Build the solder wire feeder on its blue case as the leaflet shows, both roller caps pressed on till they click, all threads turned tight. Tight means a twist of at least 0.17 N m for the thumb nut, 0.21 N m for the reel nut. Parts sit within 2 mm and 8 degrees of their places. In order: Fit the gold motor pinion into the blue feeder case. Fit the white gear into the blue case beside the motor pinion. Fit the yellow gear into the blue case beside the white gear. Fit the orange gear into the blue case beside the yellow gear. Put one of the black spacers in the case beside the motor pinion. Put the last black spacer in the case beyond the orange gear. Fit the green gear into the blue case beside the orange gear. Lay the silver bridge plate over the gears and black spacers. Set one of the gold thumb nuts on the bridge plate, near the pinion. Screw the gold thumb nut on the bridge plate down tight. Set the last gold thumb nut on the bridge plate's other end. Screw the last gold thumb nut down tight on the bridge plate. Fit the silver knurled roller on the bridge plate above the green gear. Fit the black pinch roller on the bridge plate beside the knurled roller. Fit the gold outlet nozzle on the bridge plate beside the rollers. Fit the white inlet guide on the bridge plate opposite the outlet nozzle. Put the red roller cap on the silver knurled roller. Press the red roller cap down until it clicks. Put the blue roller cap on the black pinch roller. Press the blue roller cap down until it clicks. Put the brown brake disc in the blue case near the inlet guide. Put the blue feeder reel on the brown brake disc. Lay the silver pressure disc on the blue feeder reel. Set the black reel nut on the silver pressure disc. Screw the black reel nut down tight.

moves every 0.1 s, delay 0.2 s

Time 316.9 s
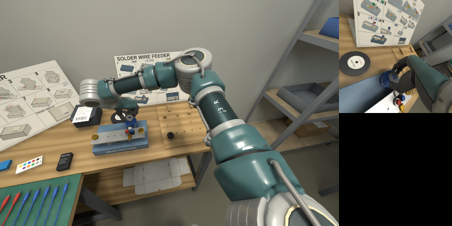C544 R452611358500600500564500577028t514524625i524567625m506568625r490543556l478541551e516542333 E469544

R500502499
R500502499
R500502499
R500502499
R499502499t503516496i498491498
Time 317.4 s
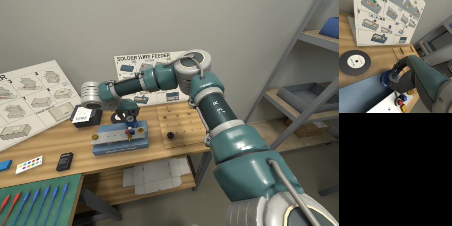C544 R452613357500600500564500577028t514524625i524567625m506568625r490543556l478541551e516543334 E469544

R499503499
R500503498
R500502498
R500501499
hold
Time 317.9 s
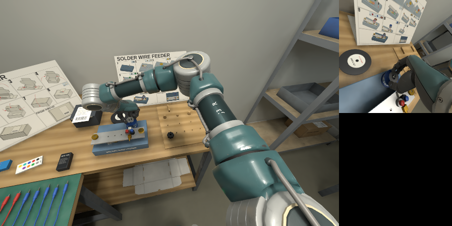C544 R452614358500600500564500577028t516524625i524567626m506568625r490543556l478541551e516544334 E469544

hold
hold
Rt500516495m501492497
R500500498
hold
hold
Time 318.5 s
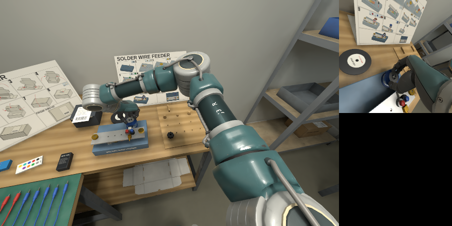C544 R452615358500600500564500577028t515524624i524567626m506568625r490543556l478541551e516544334 E469544

hold
Rt501508499i499496499m500496499
Rt501500500i500501500m500499500
Rt500499500m500501500
Rt500499500i500502500m500502500
Rt500499500i500503500m500503500
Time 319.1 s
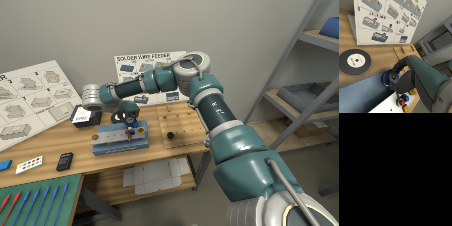C544 R452615358500600500564500577030t515522624i524567626m507568625r490543556l478541551e516544334 E469544

Rt500498500i500503500m500503500
Rt500495500i500510500m500507500r500500503l500500502
Rt500497500i500510500m500508500r500499504l500499503
Ri500508500m499507500r500498507l501498506
Ri500501500
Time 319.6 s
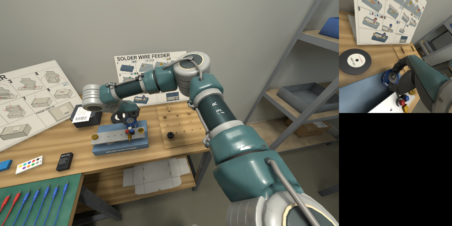C544 R452615357500600500564500577038t515519624i524572626m507573625r490543557l478541551e516544334 E469544

Ri500498500m500499500r500501503l500500503
Ri500497500m500497500r500500502l500500502
R500494498r500500502e499494499
R502485498
R513482496500502500500r500499501l501500501
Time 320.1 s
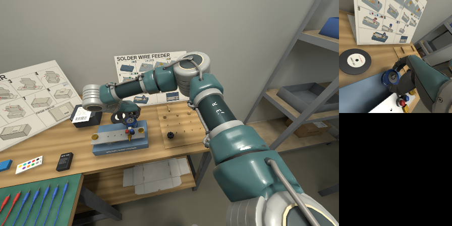C544 R452615357500600500564500577045t515517624i524577626m506577625r490541564l478540558e516545334 E469544

R530487492500505500500r500499501
R544494489500507500500
R550498488500508500500e539489501
R551506488500508499500e538488499
R549514488500508499500e537498499
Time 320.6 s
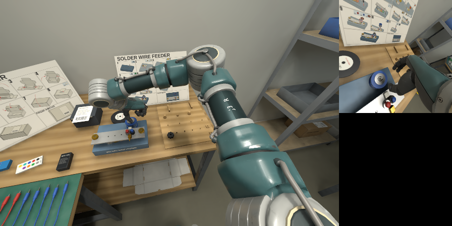C544 R464609355500600500569500573044t515517624i524576626m506576625r490540566l479539559e527540335 E469544

R546522489500508499500e534508499
R542526489499507500500
R537525490499506500500
R531521492500505499500
R522516494500504499500
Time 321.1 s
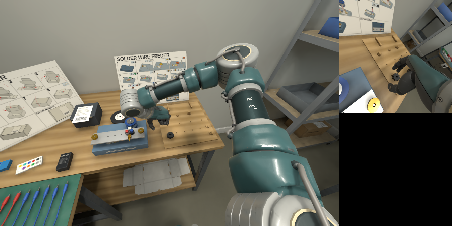C544 R489617349500600500578500562044t515517624i524576626m506576625r490540566l479539559e546540334 E469544

R514511496
R507507497500501500500
hold
hold
R500499499
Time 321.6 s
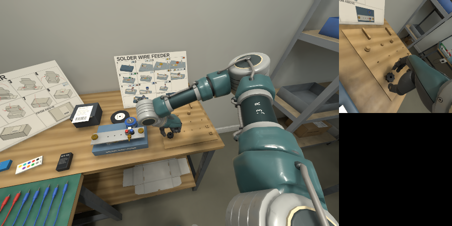C544 R500626347500600500582500557044t515517624i524576626m506576625r490540566l479539559e554545333 E469544

hold
R500503499
R500510500
R500513501
R499512500
R499507499
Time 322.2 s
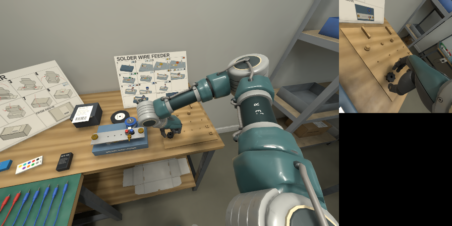C544 R500628347500600500582500557044t515517624i524576626m506576625r490540566l479539559e554546333 E469544

hold
R500500499
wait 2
Rt500505500i500494500m500495500
hold
Ri500494500m500495500
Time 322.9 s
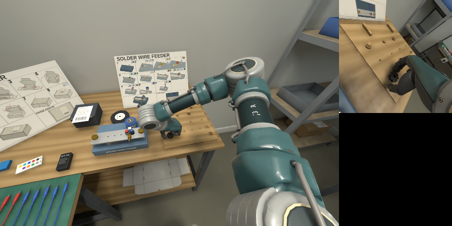C544 R500631347500600500582500557044t515517624i524576626m506576625r490540566l479539559e553548333 E469544

Rt500504500i500494500m500495500
Rt500504500i500494500m500495500
Rt500504500i500494500m500495500
Rt500501500i500494500m500495500
Rt500503499i500498499m500499499
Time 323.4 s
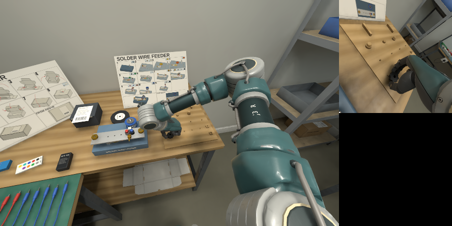C544 R500631347500600500582500557028t515524624i524566626m506568625r490540566l479539559e553548333 E469544

Rt501511497i499496498m500497498r500500498l500500499
Rt502518495i499494497m500495497r500500497l500500497
Rt502518496i498492498m500493498r500500497
Rt501516496m500492497r500500497l501500497
R498494499r500500497
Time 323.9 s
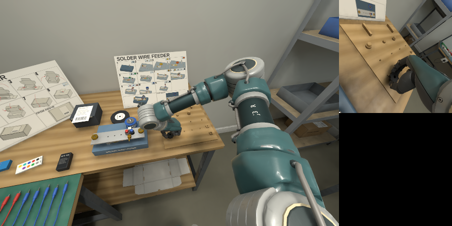C544 R500631347500600500582500557025t515526624i524564625m506566625r490540564l479539558e553548333 E469544

R496486499i499491497r500500497l501501498e499491499
R492482500500495500500r500500497l500500498
R488483501500488500500
R484484502500484500500r500501497l500500498
R481486502500482499500
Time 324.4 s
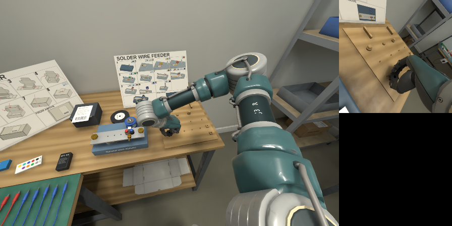C544 R499626347500600500580500559024t515526624i524564625m506566625r490540560l479540554e553544333 E469544

R479486503501482500500
R478487503501482500500r500501499l500501499
R479486503500481500500e495489499
R479486503500481500500
R479486503500482500500r499501499l500501499
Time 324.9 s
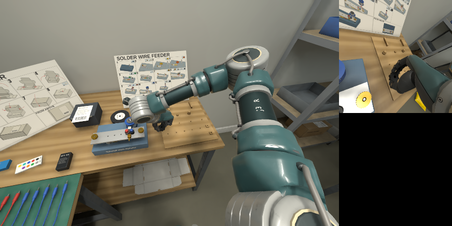C544 R489619350500600500558500582024t515526624i524564625m506566625r490541557l479540552e550540333 E469544

R479487503500482500500
R478487503501481501500
R478487503501481501500
R479489503500482500500
R479491503500482500500e499494499
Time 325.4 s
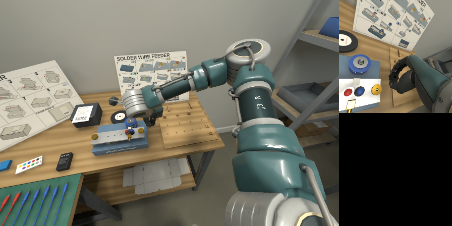C544 R477613352501600500526500597024t515526624i524564625m506566625r490542556l478542551e549536332 E469544

R479493503500481500500e499495499
R479494503500481500500e499498500
R479495503500482501500e499499500
R479496503500482501500
R480496503501482500500
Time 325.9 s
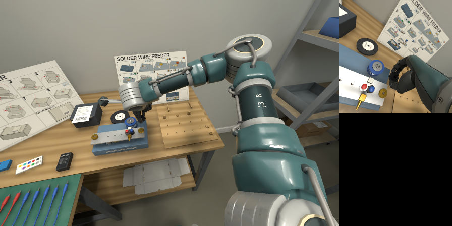C544 R466608354501600500491500600024t515526624i524564625m506566625r490542556l478542551e547534332 E469544

R480496502501482500500
R482497502500484501500
R485498502500487501500
R490499501500491500500
R493500499500494500500
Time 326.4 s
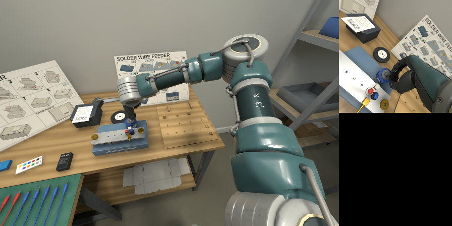C544 R455607356501600500460500591024t515526624i524564625m506566625r490542556l478542551e546534332 E469544

R496501499
R498501499500499501500
hold
R500499499
hold
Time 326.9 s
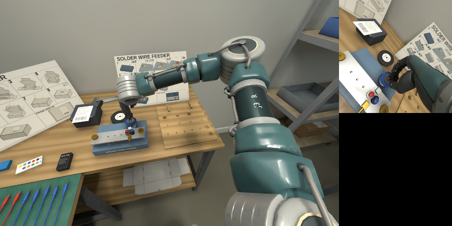C544 R452607357500600500450500587024t515526624i524564625m506566625r490542556l478542551e545535333 E469544

R500500498
R499502498
R499504498
R499505498
R500504498
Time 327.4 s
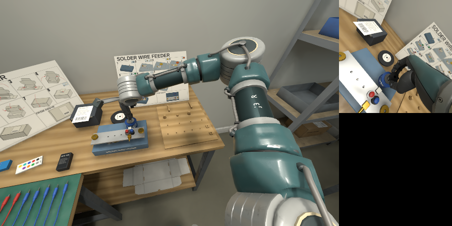C544 R452608357500600500450500587024t515526624i524564625m506566625r490542556l478542551e545535333 E469544

R500503499
R500502499
R500502499
R500503498
R500503499
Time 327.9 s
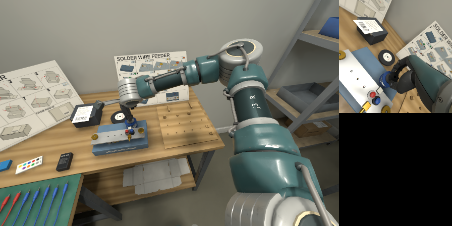C544 R452610357500600500450500587024t515526624i524564625m506566625r490542556l478542551e545537333 E469544

R500503499
R500503499
hold
hold
hold
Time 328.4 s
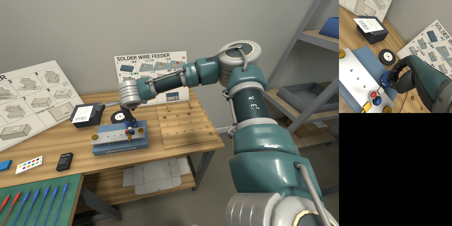C544 R452612357500600500450500587024t515526624i524564625m506567625r490542556l478542551e545538333 E469544

hold
R500500498500522499500e480495501
R500500498500545499500
R499500498500554500500e452498501
R500499498500555500500
R500499497500555500500e452507497
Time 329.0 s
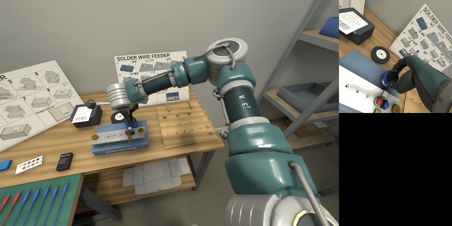C544 R452612357500600500489500599024t515527624i524564625m507567625r490542556l478542551e537537334 E469544

R500500497500551499500
R500500496500532499500
R500499496500512499500
hold
hold
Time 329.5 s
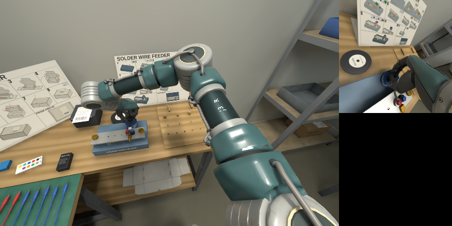C544 R453612357500600500563500578024t515527624i524565625m507567625r490542556l478542551e517539333 E469544

R500499498500500500500
hold
hold
hold
R500499499
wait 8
R500499498t501508498i499495499m500495499
R500499497t500501500i500499500m500499500
R500499496t500499500i500501500m500501500
Rt500499500i500501500m500502500
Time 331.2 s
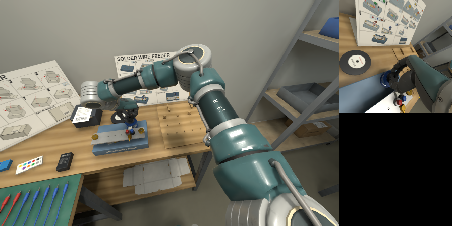C544 R452612357500600500563500578025t515526624i524565625m507567625r490542556l478542551e516540333 E469544

Rt500498500i500502500
Rt500497500i499502500m500502500
Rt500492500i499510499m500507499r500498502l500499501
Rt500487500i500517499m500513500r500498506l501498505
Rt500483500i499519499m500516500r500499505l500499504
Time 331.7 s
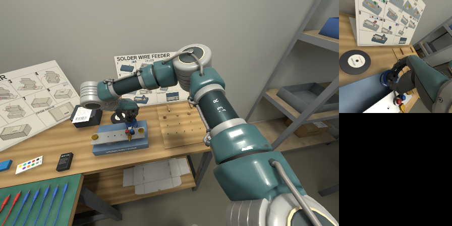C544 R452612357500600500563500578032t515523624i525569626m507570625r490542556l478542551e516540333 E469544

Rt500482500i499516500m500517500l500499502
Rt500489500r500500502l501499504
Rl501499504
Rr500500502l501500504
Rr500500502
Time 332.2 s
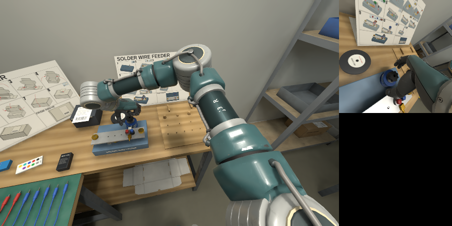C544 R452612357500600500563500578077t515501624i523593625m507593625r490540562l478539557e516540333 E469544

Rr500500502
R500499498r500500502
R500499498500492500500
R500499499500474500500
R501499499500459500500e533494504
R501499499500454500500
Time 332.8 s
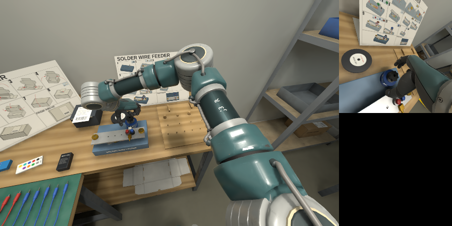C544 R452612357500600500555500583078t515500624i523593625m507593625r490540566l479539560e517539333 E469544

R500499499501462500500e531495501
R499500499501480500500
R499499498
hold
hold
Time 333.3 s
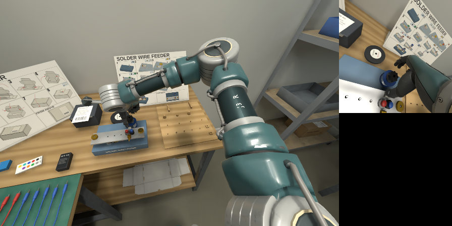C544 R452611357500600500499500600078t515500624i523593625m507593625r490540566l479539560e531536334 E469544

R503501509
R505503518
R501503519
R495500514
R490498510
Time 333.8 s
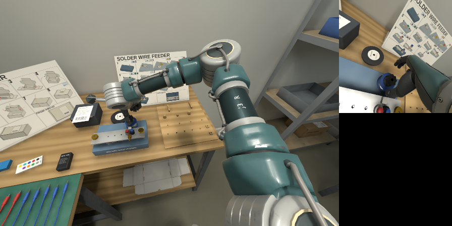C544 R454613362500600500500500600078t515500624i523593625m507593625r490540566l479539560e533537334 E469544

R488499510
R490499512t502505501
R494499514t501508501
R500499513t498509501
R505499512t496510501
